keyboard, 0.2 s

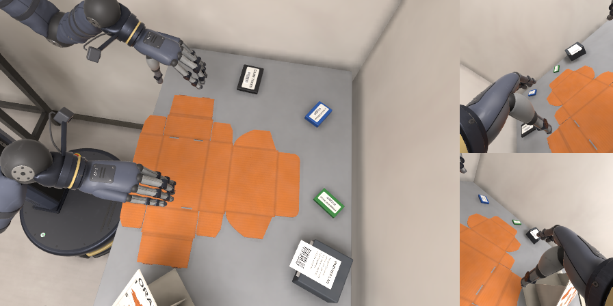R -163 639 210, 31 95 -1, 95 -31 -4, 96, tips 15 -12 123, 21 106 124, 4 106 125, -13 107 122, -28 104 102. L -111 639 484, 29 95 -10, -90 31 30, 96, tips 15 12 123, 21 -106 124, 4 -106 125, -13 -107 122, -28 -104 102. Base. Camera 1732, 2 91 41, 100 -2 0

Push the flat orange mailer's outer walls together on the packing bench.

R> f17 L> f18
